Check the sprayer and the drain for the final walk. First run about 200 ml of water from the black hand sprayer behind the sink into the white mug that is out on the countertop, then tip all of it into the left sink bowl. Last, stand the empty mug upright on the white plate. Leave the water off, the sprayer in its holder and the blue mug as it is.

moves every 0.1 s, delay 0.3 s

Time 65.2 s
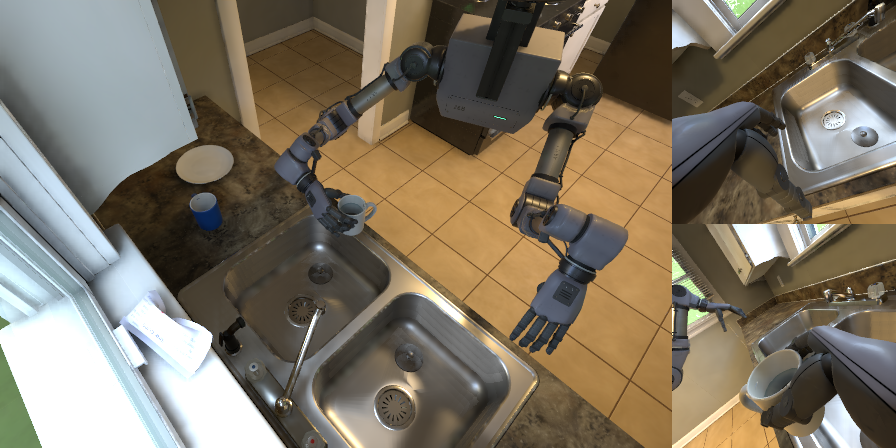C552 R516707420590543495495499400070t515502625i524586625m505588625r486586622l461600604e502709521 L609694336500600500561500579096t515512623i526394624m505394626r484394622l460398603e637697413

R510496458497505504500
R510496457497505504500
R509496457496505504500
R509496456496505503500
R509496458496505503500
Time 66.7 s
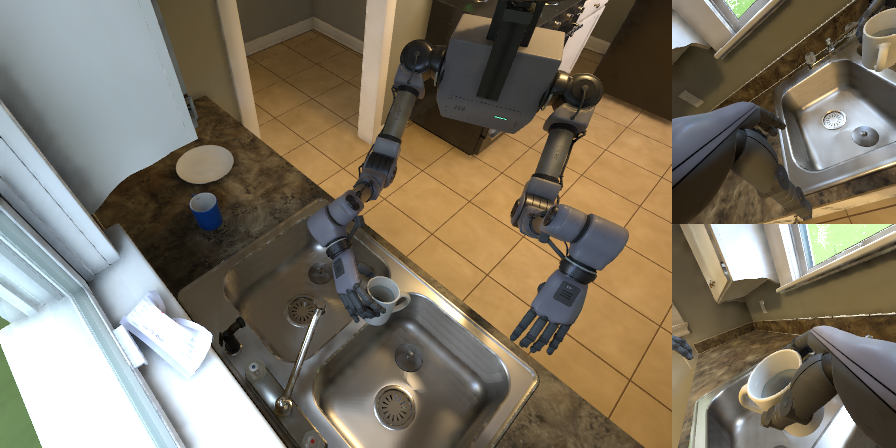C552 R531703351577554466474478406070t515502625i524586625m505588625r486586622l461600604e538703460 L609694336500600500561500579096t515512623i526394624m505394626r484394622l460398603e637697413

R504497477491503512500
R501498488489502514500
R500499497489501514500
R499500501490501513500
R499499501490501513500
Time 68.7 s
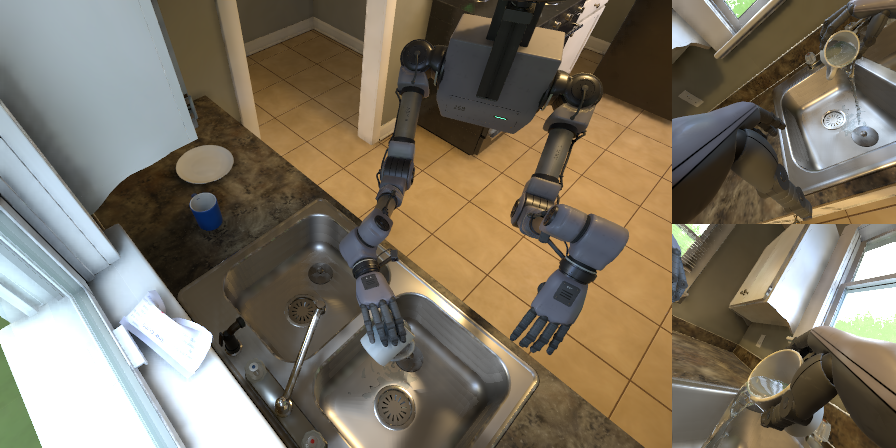C552 R536702331528561426506422438070t515502625i524586625m505587625r486586622l461600604e550703455 L609694336500600500561500579096t515512623i526394624m505394626r484394622l460398603e637697413

R503500502493500509500
R503500503493500510500
R503500503492500510500
R504500503492500510500
R504500503491500512500
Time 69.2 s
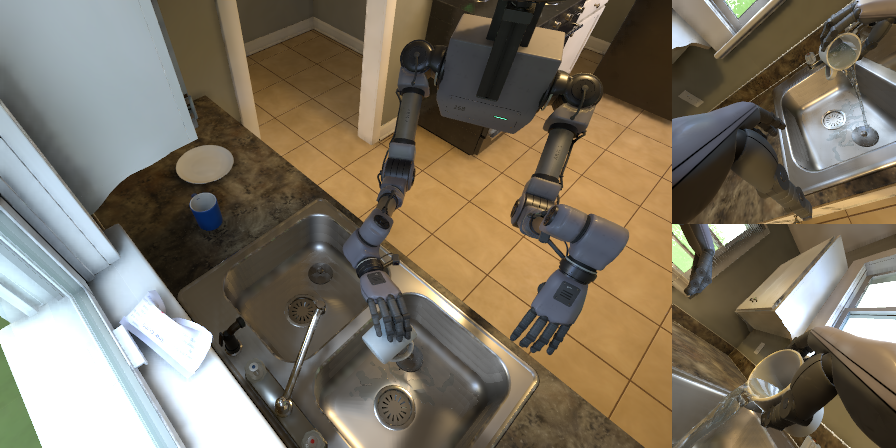C552 R538702332519554418520416449070t515502625i524586625m505587625r486586622l461600604e552706458 L609694336500600500561500579096t515512623i526394624m505394626r484394622l460398603e637697413

R505499503491500512500
R505500504491500513500
R506499504490500513500
R506500504489500513500
R505501504490500513500
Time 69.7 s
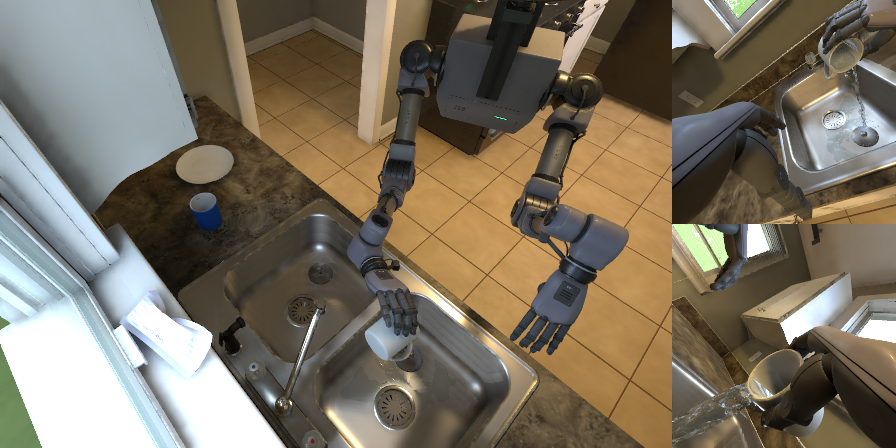C552 R539702334509545411536415461070t515502625i524586625m505587625r486586622l461600604e553709460 L609694336500600500561500579096t515512623i526394624m505394626r484394622l460398603e637697413

R504500503492499512500
R503499502493499510500
R502500501495500506500t504547492
R501500501498500503500
hold
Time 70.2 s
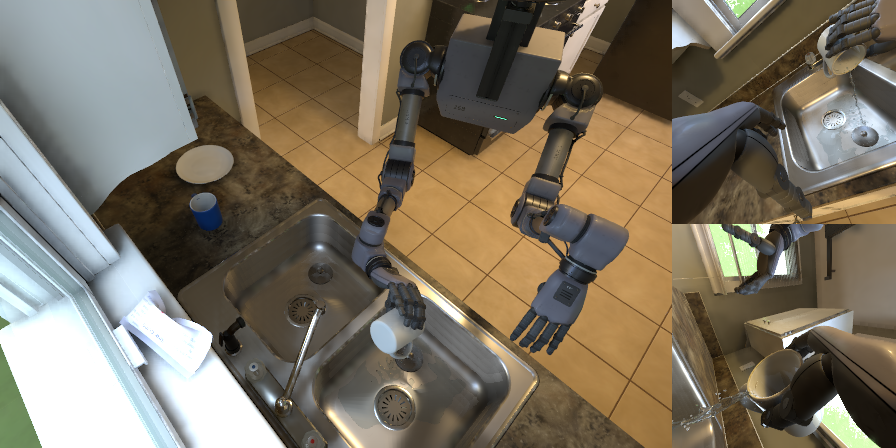C552 R542702336500529404557421476070t515502625i524586625m505587625r486586622l461600604e553712463 L609694336500600500561500579096t515512623i526394624m505394626r484394622l460398603e637697413

hold
hold
hold
hold
R500500499
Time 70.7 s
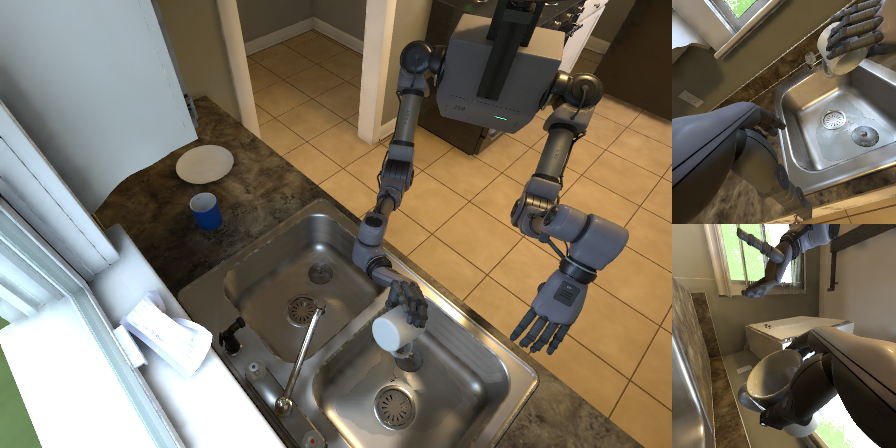C552 R543702336498524403562424480070t517502625i524586625m505587625r486585622l461600604e552712464 L609694336500600500561500579096t515512623i526394624m505394626r484394622l460398603e637697413

Rt501547492
hold
hold
R499499499502500498500
R498498498504500495500
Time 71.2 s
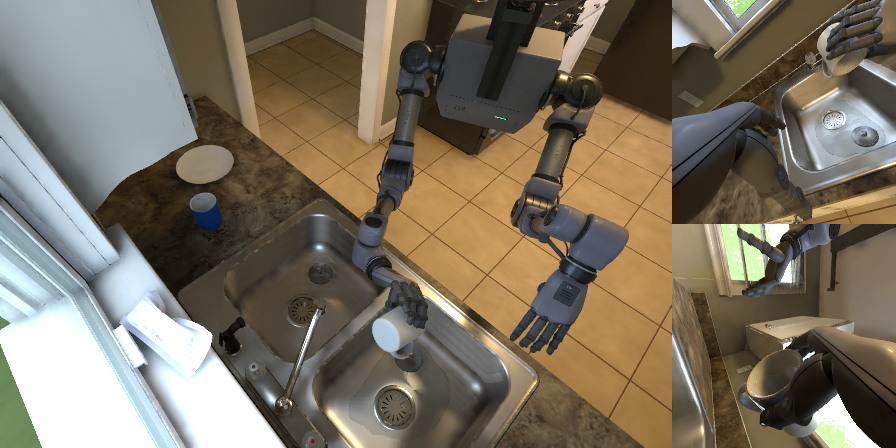C552 R543702336498525403562424480070t516502625i524586625m505587625r486585622l461600604e552712463 L609694336500600500561500579096t515512623i526394624m505394626r484394622l460398603e637697413

R496498497506500491500
R495498496508500489500
R494499495510500487500
R494498495510500486500
R494499496510501486500
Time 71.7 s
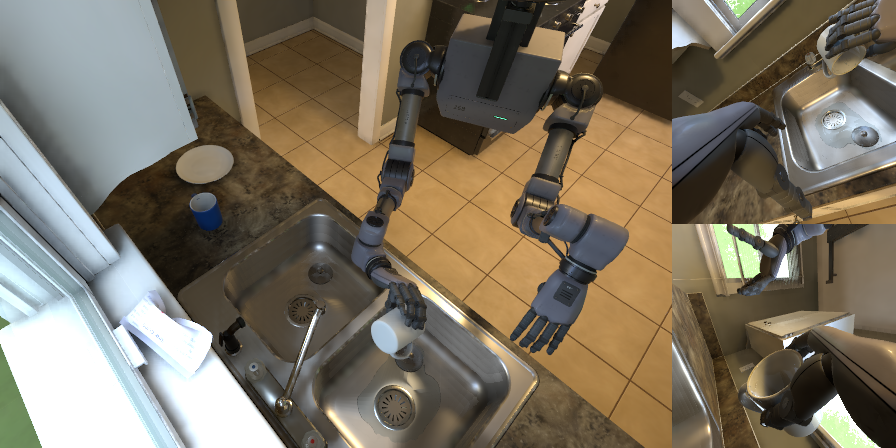C552 R542702335501530405556421475070t516502625i524586625m505587625r486586622l461600604e552711463 L609694336500600500561500579096t515512623i526394624m505394626r484394622l460398603e637697413

R494498496511501486500
R493498497511500485500
R491498500510501485500
R485499514510502486500
R479499529509504487500
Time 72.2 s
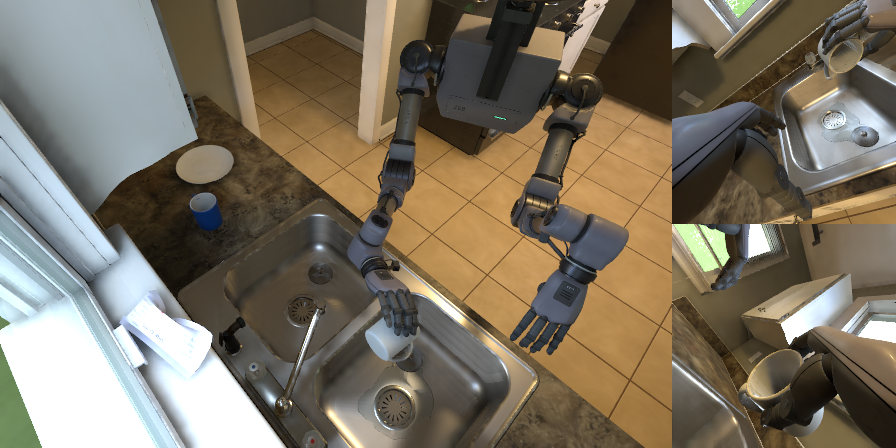C552 R539702333510547412534415459070t516502625i524586625m505587625r486586622l461600604e552708460 L609694336500600500561500579096t515512623i526394624m505394626r484394622l460398603e637697413

R475500539507505489500
R473499543506506490500
R470498543505506490500
R468497542505506489500
R465496541506506489500
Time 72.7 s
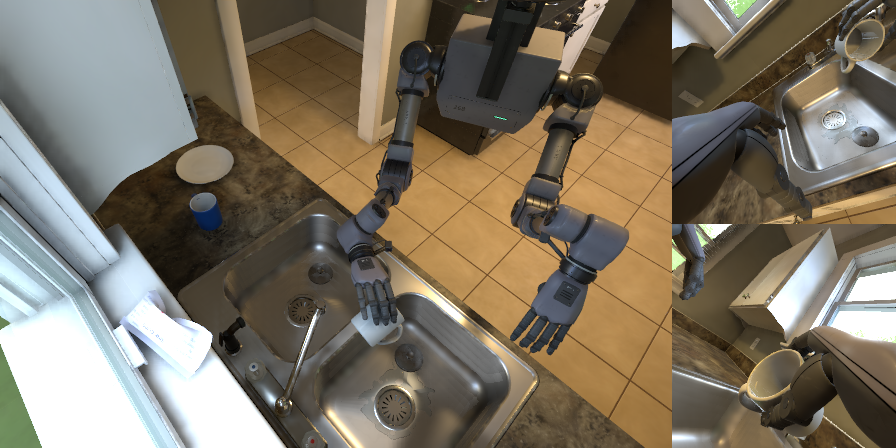C552 R532702342519557420512418444070t515502625i524586625m505588625r486586622l461600604e551714466 L609694336500600500561500579096t515512623i526394624m505394626r484394622l460398603e637697413

R464496539506506489500
R463496537506506489500
R461495535506506488500
R459494534506507488500
R458494532505507488500
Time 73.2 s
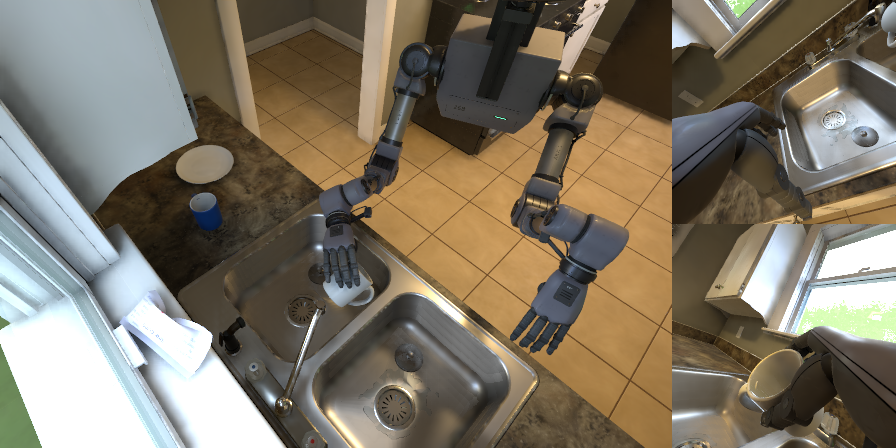C552 R515701365522561424489424436070t515502625i524586625m505588625r486586622l461600604e541723482 L609694336500600500561500579096t515512623i526394624m505394626r484394622l460398603e637697413

R456493531505507488500
R455493529505507488500
R454493527505507488500
R454494526505507488500
R454493526504507488500
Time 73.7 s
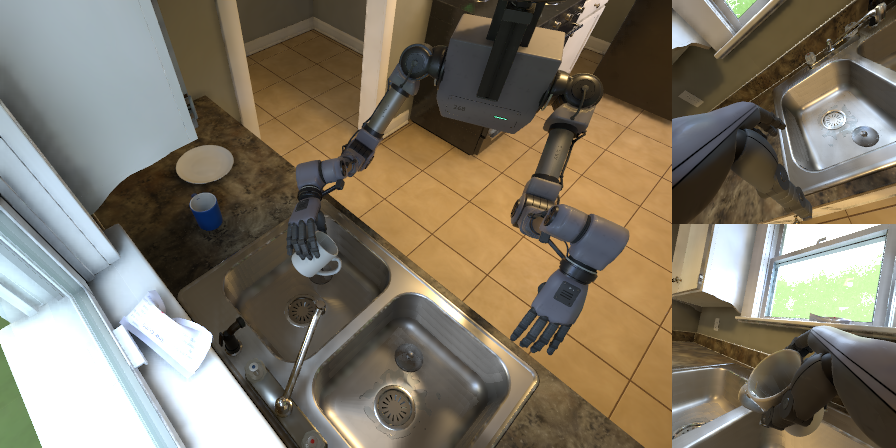C552 R492699385528563428462438431070t515502625i524586625m505588625r486586622l461600604e521721500 L609694336500600500561500579096t515512623i526394624m505394626r484394622l460398603e637697413

R453492526504508488500t505547492m500485497
R453492525504508488500
R452492524503508488500
R453493523502508488500
R454493523502508488500
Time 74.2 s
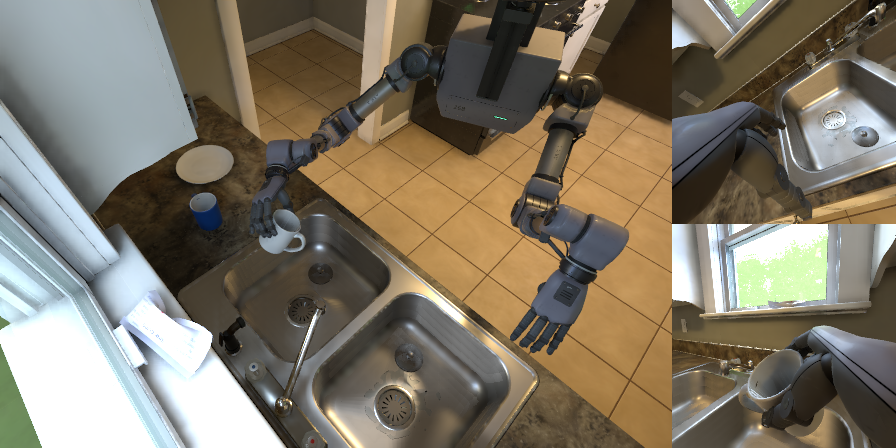C552 R467695399533562429441455433070t514502625i524586625m505588625r486586622l461600604e502708516 L609694336500600500561500579096t515512623i526394624m505394626r484394622l460398603e637697413

R461494520502507490500
R466495518501506491500
R469496517500505491500
R469496517500505491500
R464496521500507490500
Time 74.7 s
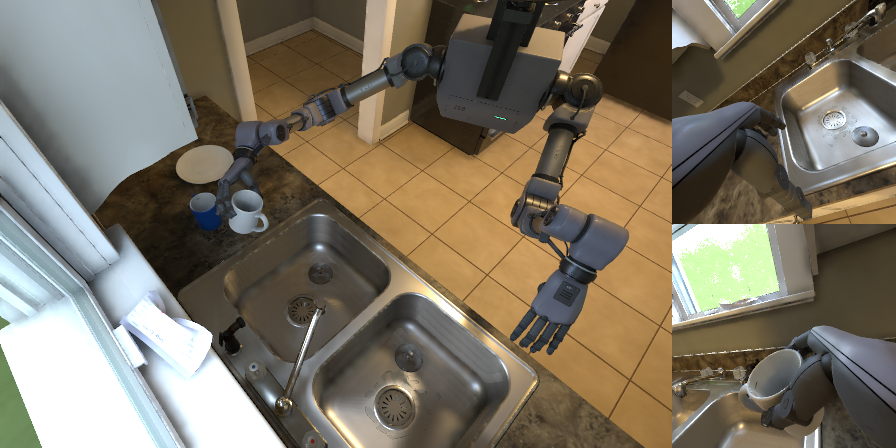C552 R443691412537558427424474441070t515502625i524586625m505588625r486586622l461600604e491694525 L609694336500600500561500579096t515512623i526394624m505394626r484394622l460398603e637697413

R458495525499508489500
R460496526498507489500
R465496524498507489500
R473498518498506492500
R483498511499504495500
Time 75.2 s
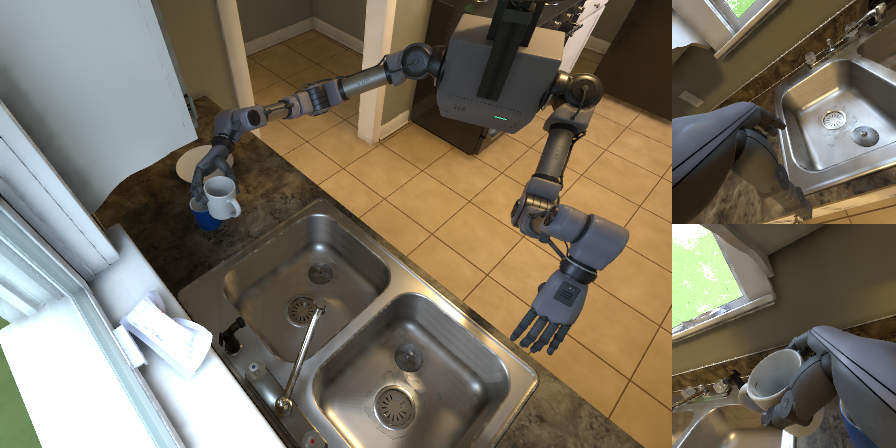C552 R424689423539550422414489450070t515502625i524586625m505588625r486586622l461600604e487686526 L609694336500600500561500579096t515512623i526394624m505394626r484394622l460398603e637697413

R492499506
hold
hold
R500499499500500500500
hold
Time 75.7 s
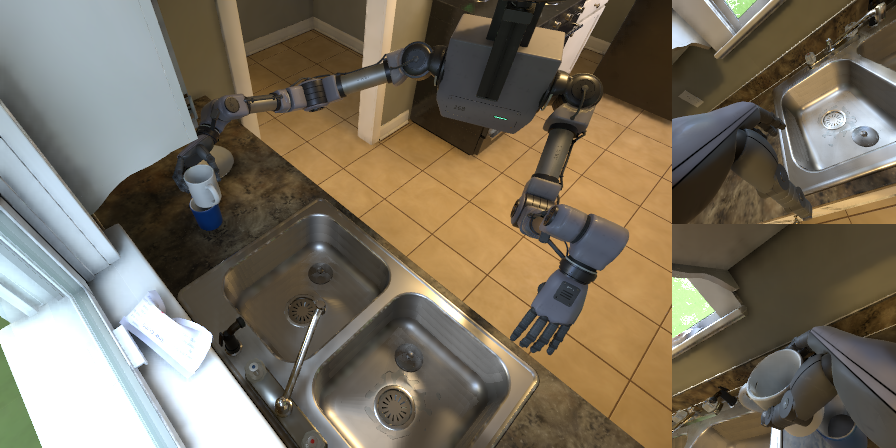C552 R412688431538542418409499458070t515502625i524586625m505588625r486586621l461600604e485681525 L609694336500600500561500579096t515512623i526394624m505394626r484394622l460398603e637697413

B500499499
B495492490
B486481474
B477469459
B470461449
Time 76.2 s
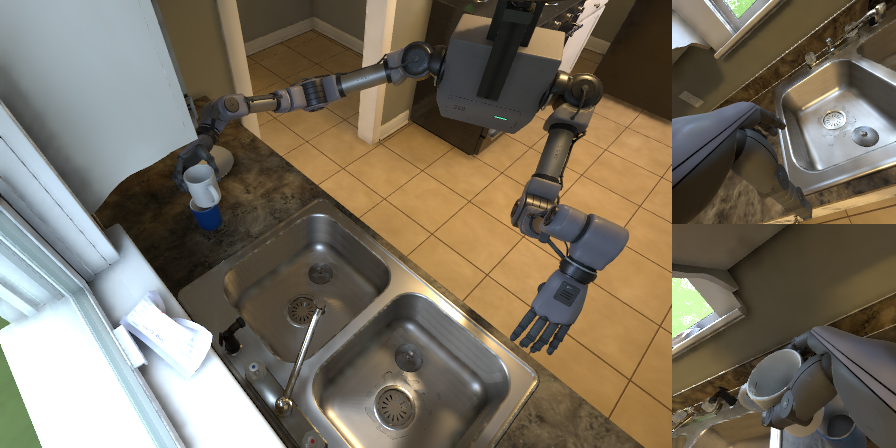C552 R411688431538542418409500458070t515502625i524586625m505588625r486586621l461600604e485681525 L609693336500600500561500579096t515512623i526394624m505394626r484394622l460398603e636697413

B470461448
B475467455
R502501498 B483478470
B493490487
Rt505546492
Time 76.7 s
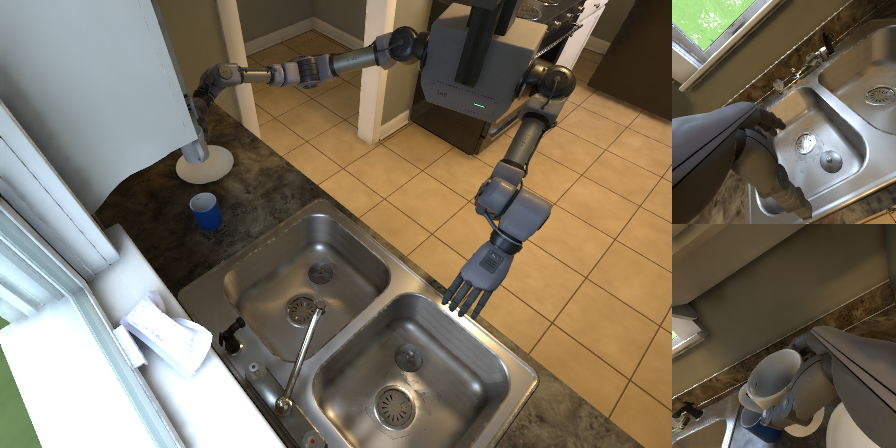C552 R392687482525543413404499472070t515502625i524586625m505588625r486586621l461600604e479681563 L573694358500600501572500569096t515512623i526394624m505394626r484394622l460398603e612697429

hold
hold
hold
hold
hold
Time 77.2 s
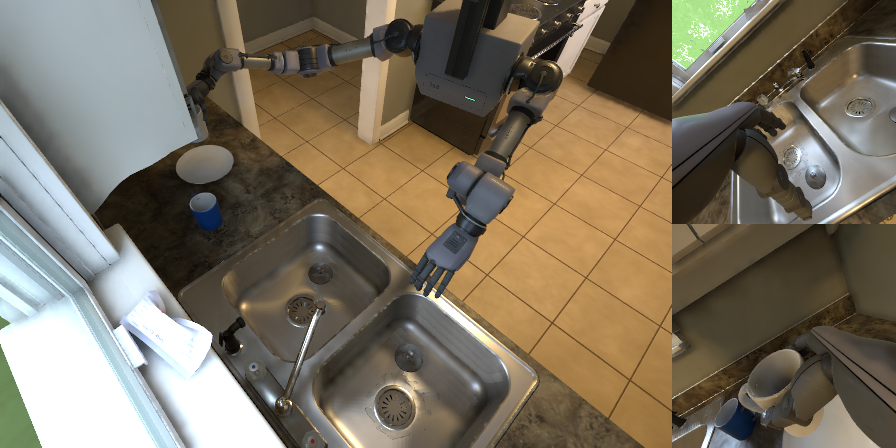C552 R388688500520542412403499477070t516502625i524586625m505588625r486586621l461600604e478681577 L562693366500600500576500565096t515512623i526394624m505394626r484394622l460398603e604697436

hold
hold
R500508500
R500518499
R500530498
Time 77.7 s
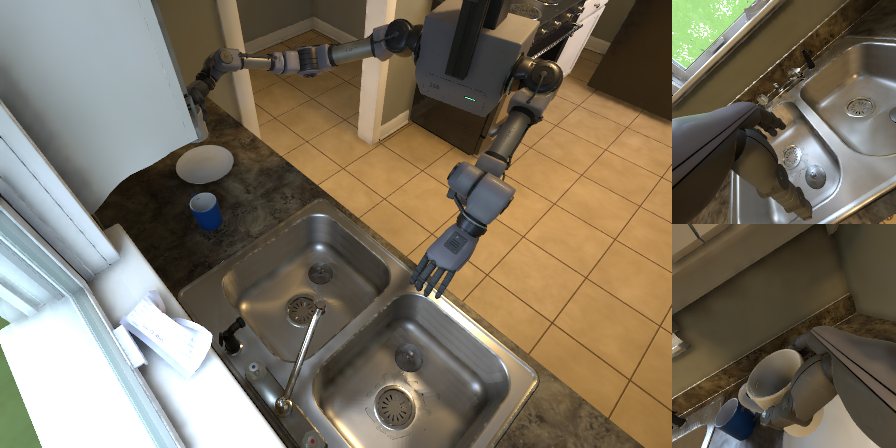C552 R388688500520542412403499477070t516502625i524586625m505588625r486586621l461600604e479681577 L562693366500600500576500565096t515512623i526394624m505394626r484394622l460398603e604697436

R500537497
R500540497
R500537498
R500532499
R500525499
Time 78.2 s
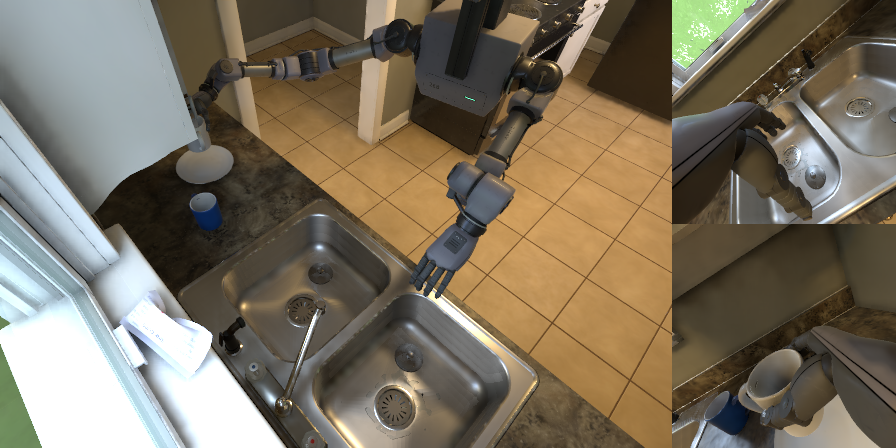C552 R388700499520542412403499477070t516502625i524586625m505588625r486586621l461600604e480685575 L561694366500600500576500565096t515512623i526394624m505394626r484394622l460398603e604697436

R499519500
R500516500
R500508500
hold
hold
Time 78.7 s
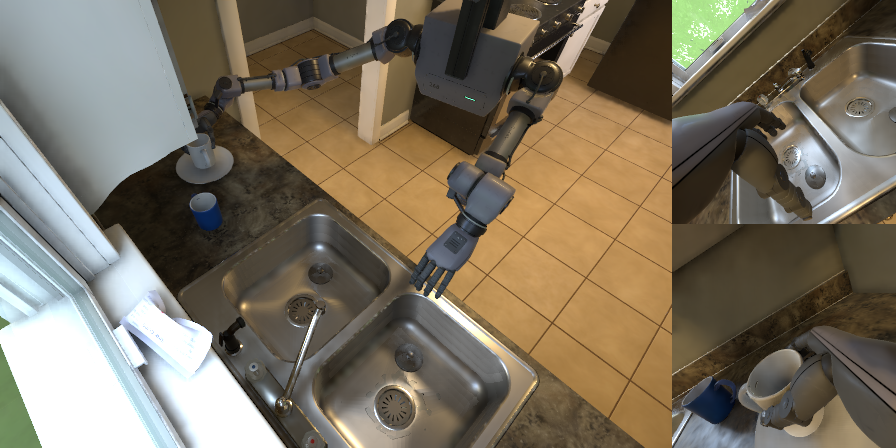C552 R388716499520542412403499477070t516502625i524586625m505588625r486586621l461600604e481689569 L561694366500600500576500565096t515512623i526394624m505394626r484394622l460398603e604697436

hold
hold
R499500500
R499502500
R500503500500499499500
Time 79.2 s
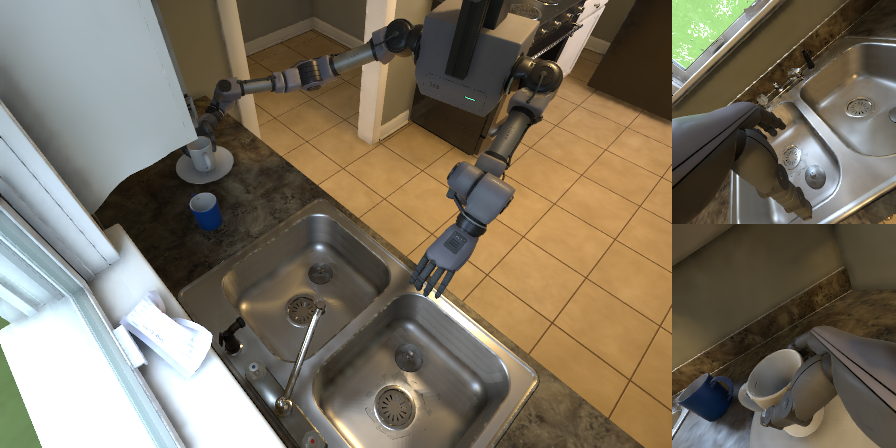C552 R388718499520542412403499477070t516502625i524586625m505588625r486586621l461600604e481689568 L561694366500600500576500565096t515512623i526394624m505394626r484394622l460398603e604697436

R500504500
R499504500500500500500
R500503500
R500504501
R500499501
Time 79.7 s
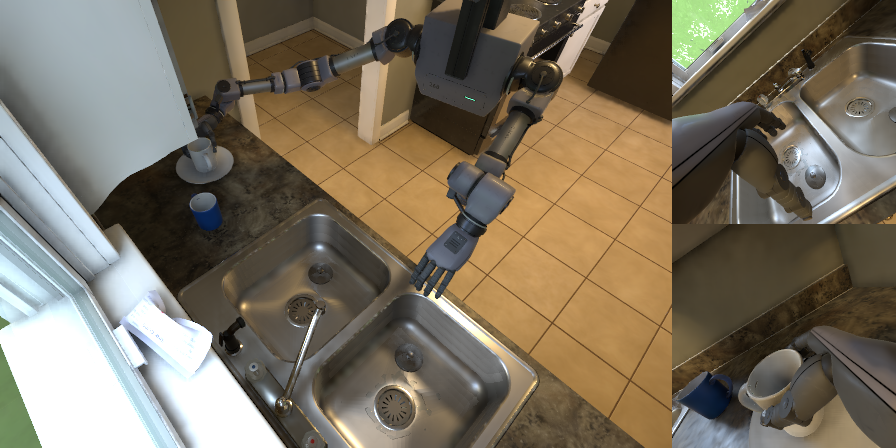C552 R388720499521542412403500477070t516502625i524586625m505588625r486586621l461600604e480689566 L562694366500600500576500565096t515512623i526394624m505394626r484394622l460398603e604697436

Rt501546492
hold
hold
hold
hold
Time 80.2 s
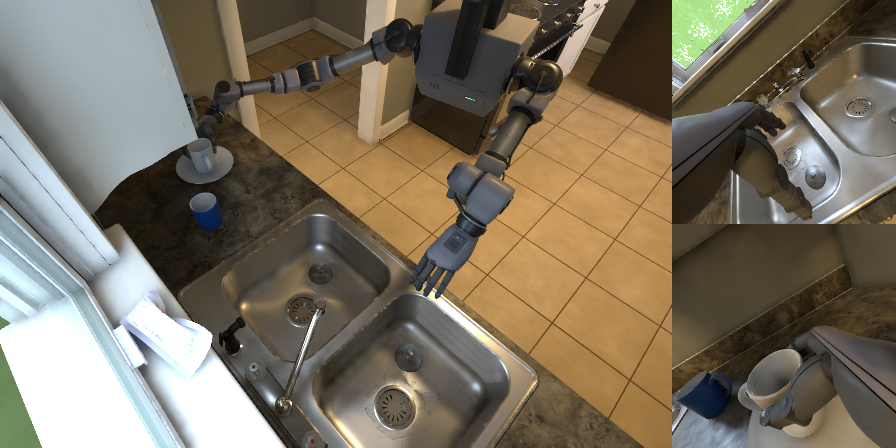C552 R388720499521542412403500477070t517502625i524586625m505588625r486586621l461600604e480689567 L561694366500600500576500565096t515512623i526394624m505394626r484394622l460398603e604697436

R500500500t501526499i499486499m500491499r500496500
Rt500502500i500499500m500499500r500499500
Rt500499500i500501500m500501500r500501500
hold
Rt500501500i500501500m500501500r500501500
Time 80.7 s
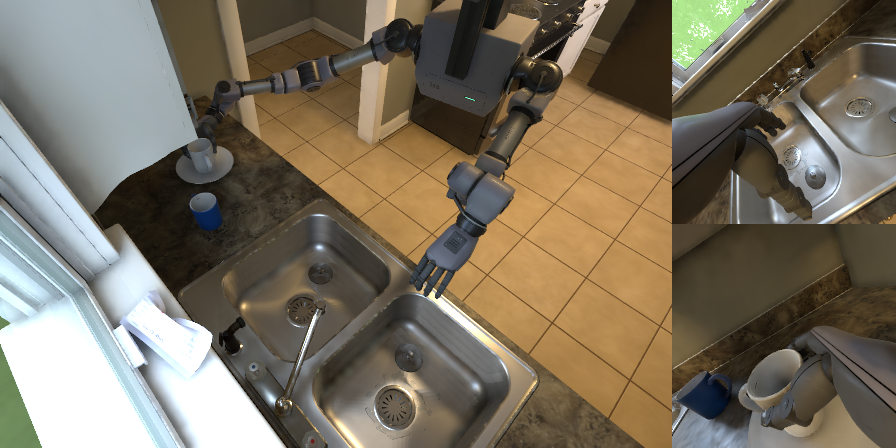C552 R388720499521542412403500477070t515502625i524586625m505588625r486586621l461600604e480689567 L561693366500600500576500565096t515512623i526394624m505394626r484394622l460398603e604697436

Rt501501500i500501500m500501500r500502500
Rt501498500i500505500m500504500r500505500
Rt501494500i501511500m500509500r499511500l500501499
Rt500490499i501513500m500512500r499511500l500502499
Rt500493500r499509500
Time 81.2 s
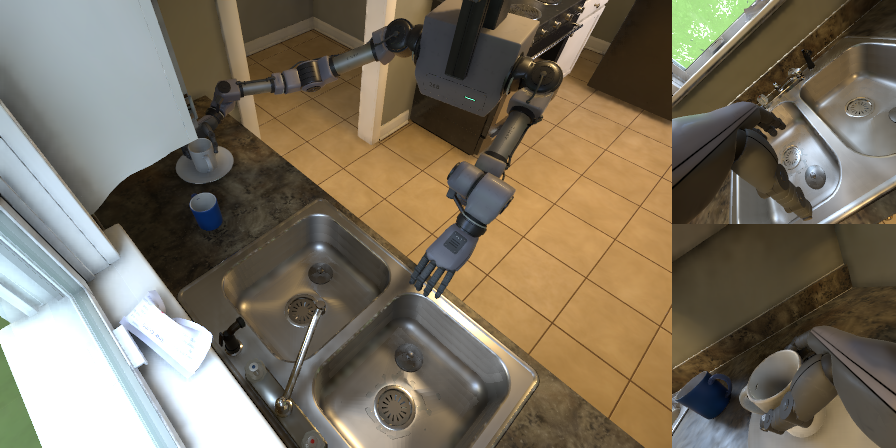C552 R388720499521542412403500477075t515498624i524588625m505589625r486588621l461600604e480689567 L561693366500600500576500565096t515512623i526394624m505394626r484394622l460398603e604697436

Rt500498500r500505500
Rt500502501
R499498503t500501500i500502499m500503500r500503500
R498494508t500498499i500503499m500504500r500504500
R496490514
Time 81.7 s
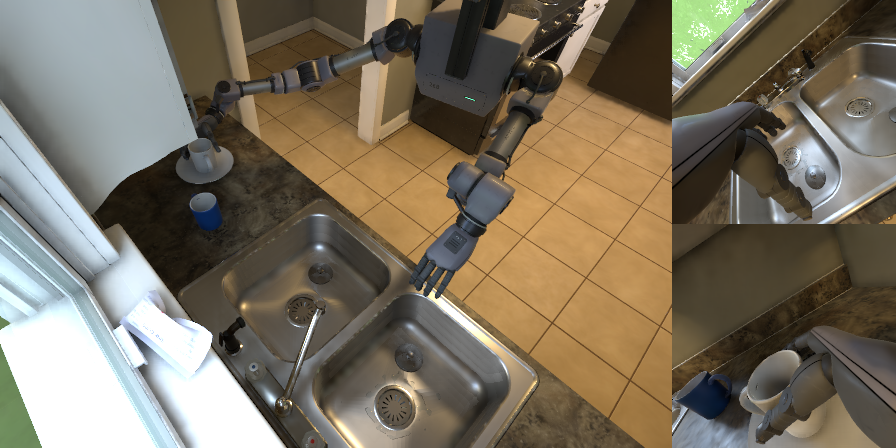C552 R388720499521542412403500477096t515489623i526602625m505602625r484601622l460602603e480689567 L561694366500600500576500565096t515512623i526394624m505394626r484394622l460398603e604697436

R496488518m500502500r500502500
R495486520
R495484521
R495479521
R495473521
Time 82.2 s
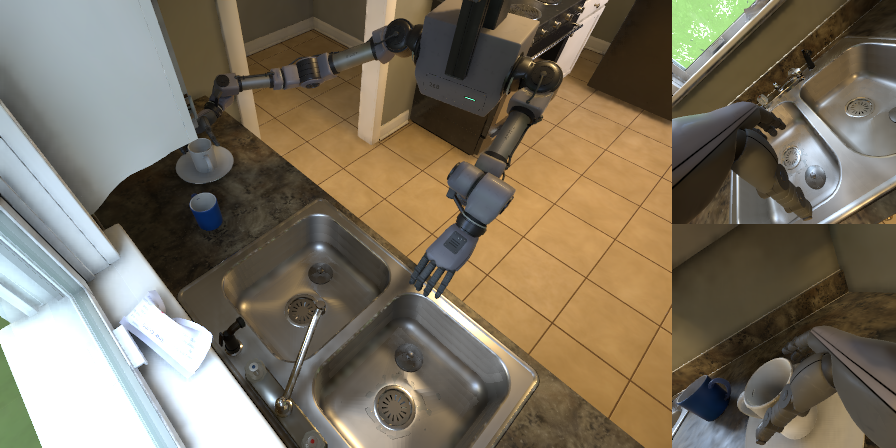C552 R387717503521542412403500477096t515488623i526605624m505606625r484606622l460602603e480687570 L561693366500600500576500565096t515512623i526394624m505394626r484394622l460398603e604697436

R496468518
R498466510
R499470503
R500477501
R500486500
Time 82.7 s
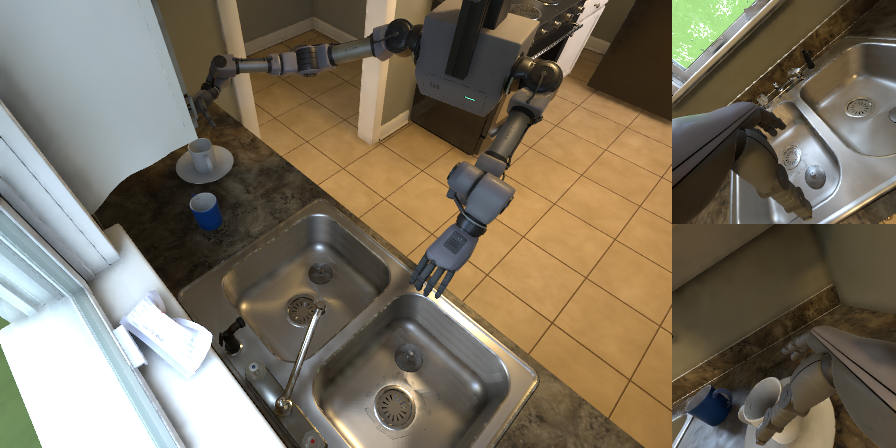C552 R384704515521542412403500477096t515488623i526605624m505606625r484606622l460602603e478680578 L561694366500600500576500565096t515512623i526394624m505394626r484394622l460398603e604697436

R500494500
hold
hold
hold
hold
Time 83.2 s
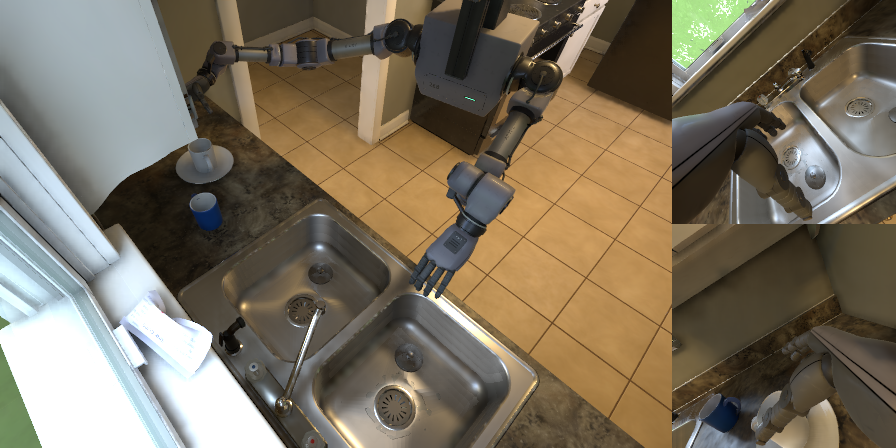C552 R384693516521542412403500477096t515488623i526605624m505606625r484606622l460602603e478677581 L561694366500600500576500565096t515512623i526394624m505394626r484394622l460398603e604697436

hold
hold
hold
hold
hold
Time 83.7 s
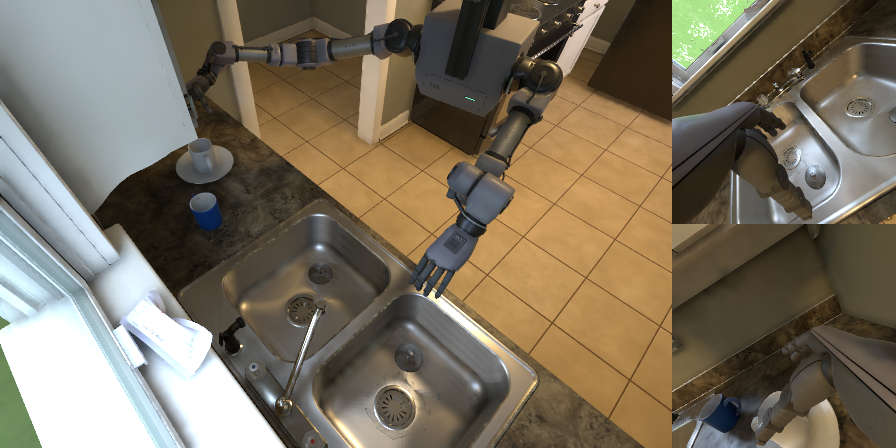C552 R384693516521542412403500477096t515488623i526605624m505606625r484606622l460602603e478677581 L561693366500600500576500565096t515512623i526394624m505394626r484394622l460398603e604697436

hold
hold
hold
hold
hold
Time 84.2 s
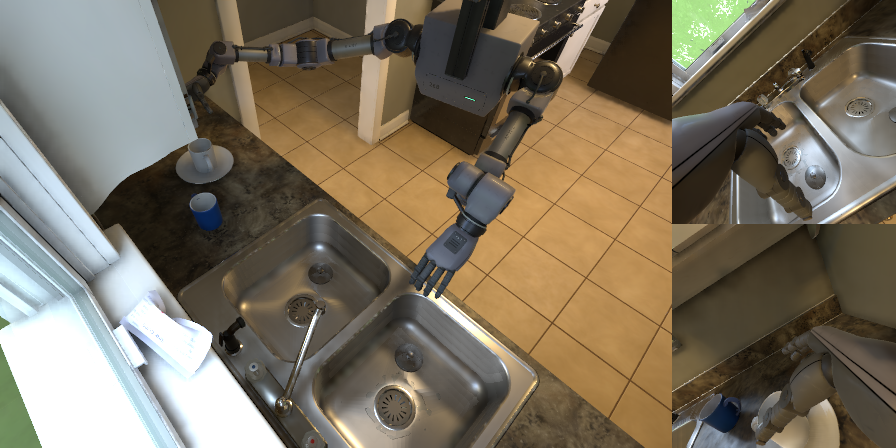C552 R384693516521542412403500477096t515488623i526605624m505606625r484606622l460602603e478677581 L561693366500600500576500565096t515512623i526394624m505394626r484394622l460398603e604697436

hold
hold
hold
hold
hold
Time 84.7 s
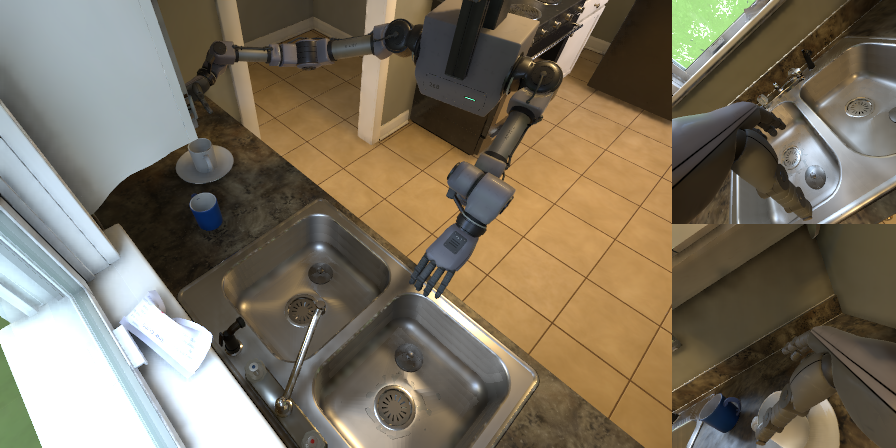C552 R384693516521542412403500477096t515488623i526605624m505606625r484606622l460602603e478677581 L561693366500600500576500565096t515512623i526394624m505394626r484394622l460398603e604697436

hold
hold
hold
hold
hold
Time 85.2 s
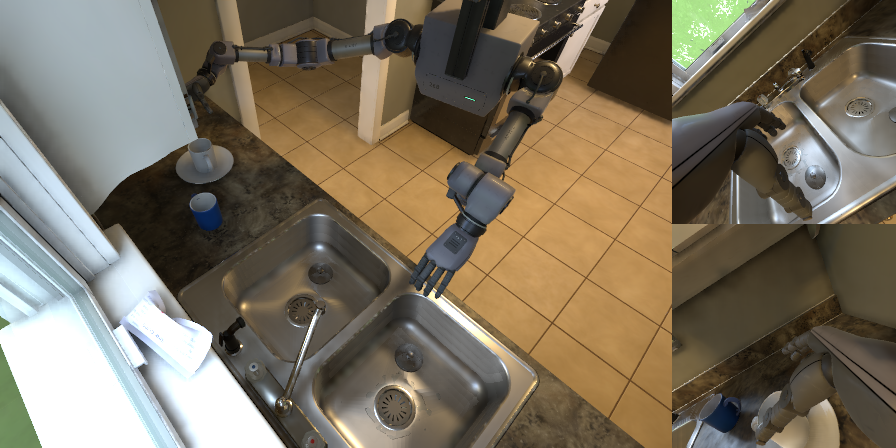C552 R384693516521542412403500477096t515488623i526605624m505606625r484606622l460602603e478677581 L561693366500600500576500565096t515512623i526394624m505394626r484394622l460398603e604697436

hold
hold
hold
hold
hold
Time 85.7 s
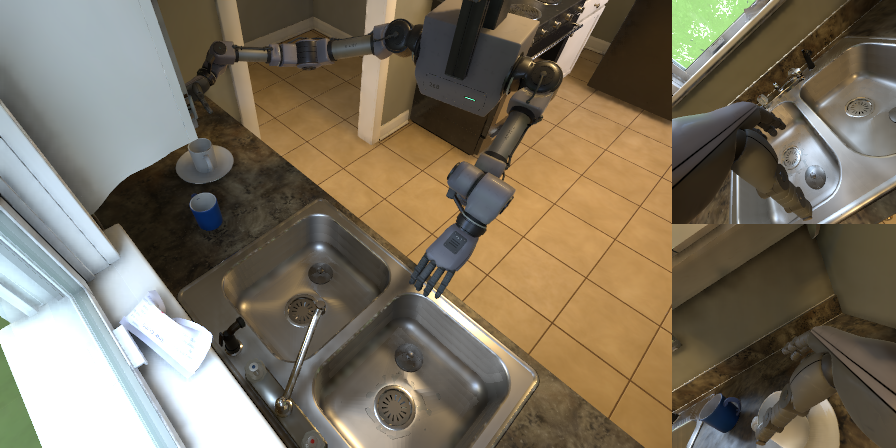C552 R384693516521542412403500477096t515488623i526605624m505606625r484606622l460602603e478677581 L561693366500600500576500565096t515512623i526394624m505394626r484394622l460398603e604697436

hold
hold
hold
hold
hold
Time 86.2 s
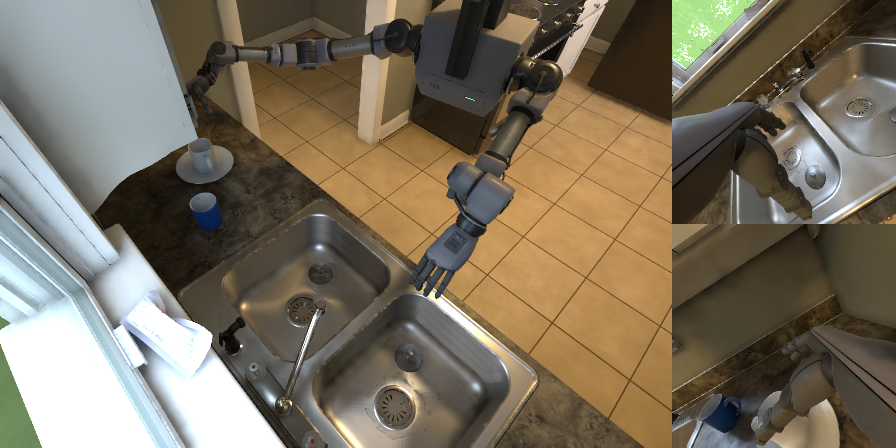C552 R384693516521542412403500477096t515488623i526605624m505606625r484606622l460602603e478677581 L561693366500600500576500565096t515512623i526394624m505394626r484394622l460398603e604697436

done
